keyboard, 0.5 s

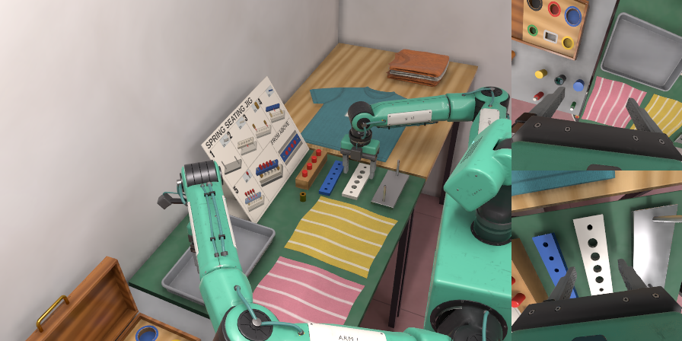R 256 1156 1432, 1 100 -1, 90 -2 -44, 74. L -158 941 908, 0 100 0, 34 0 94, 110. Base. Camera 1200, -4 62 78, 100 6 0

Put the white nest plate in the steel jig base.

R> f7 w1 e1
